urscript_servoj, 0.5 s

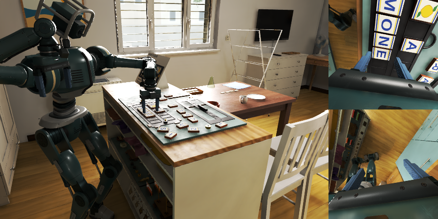R joints 158 78 -122 118 -61 115 -138, 301 -361 297, 0 0 -100, 0 -100 0, 110. L joints 81 39 -85 106 -97 91 22, 437 138 57, 0 -1 -100, 71 71 -1, 66. Torso joints 405. Base. Camera 966 -964 522, -35 87 -36, 93 37 0
servoj([2.7652, 1.3599, -2.1354, 2.0530, -1.0688, 1.9992, -2.4045]) # right
rq_move(0) # right
servoj([1.4067, 0.6757, -1.4791, 1.8472, -1.6886, 1.5879, 0.3809]) # left
rq_move(102) # left
set_torso([0.405])
set_base([0.000, 0.000, 0.0000])

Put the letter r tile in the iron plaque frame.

servoj([1.4592, 0.7104, -1.4703, 1.5647, -1.6554, 1.6016, -0.7443]) # left
rq_move(97) # left
